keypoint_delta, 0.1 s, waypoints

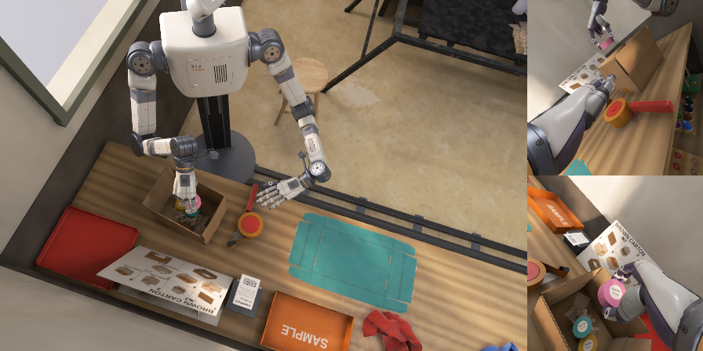R -187 1185 378, 0 98 -19, 4 -18 -98, 52, tips 15 14 124, 24 80 125, 6 81 125, -10 43 56, -22 42 51. L 131 1323 450, -39 91 -17, 82 42 37, 30, tips 56 -104 74, 27 -144 97, 5 -153 102, -18 -145 97, -40 -123 85. Base. Camera 2241, 6 92 38, 100 -6 0

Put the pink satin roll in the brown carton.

R503501503501496486501502514t501515498i499494499m500493498r500499500l501499501 L499500500505502502498499498t500500500i500501501m500499500r500500500l500501501 B500500500
